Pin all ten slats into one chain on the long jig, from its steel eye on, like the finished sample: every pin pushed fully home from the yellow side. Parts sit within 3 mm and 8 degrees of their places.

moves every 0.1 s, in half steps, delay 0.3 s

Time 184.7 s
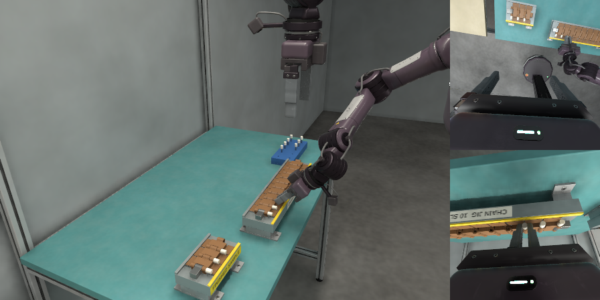C524 R538651494438571533453500412010e621573540 L535552422500600500540500592110e583477364

hold
hold
hold
hold
hold
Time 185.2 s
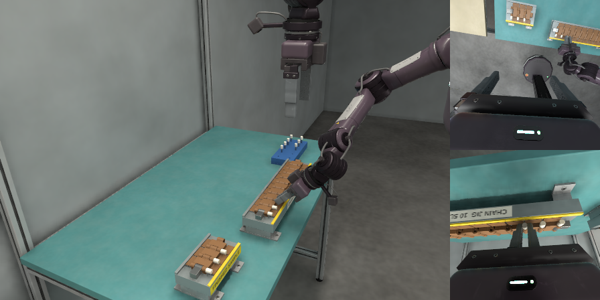C524 R538651494438571533453500412010e621573540 L535552422500600500540500592110e583477363

R506480501
R513452500501500502500
R515452509504496499500
R512472524509488492500
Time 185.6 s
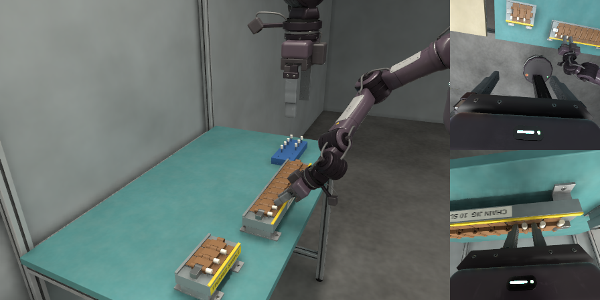C524 R538651494438571533453500412027e621573540 L535552422500600500540500592110e583477363

R511490551517476483500
R514498577528464474500e512466540
R517502600535454466500e510448546
R520502613539448460500e511440548
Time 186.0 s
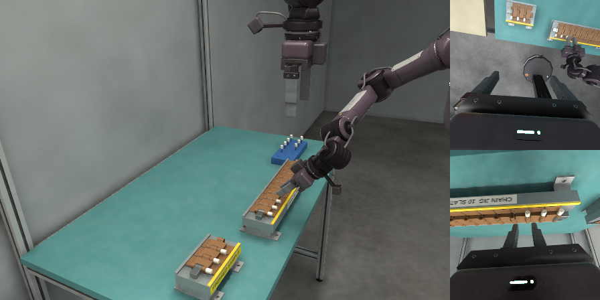C524 R540643496438571533457505410027e625573544 L535552422500600500540500592110e583477363

R523500619542446460500e512438542
R524500620544444459500e511438538
R522500622544444459500e509442529
R521500623544444459500e508448522
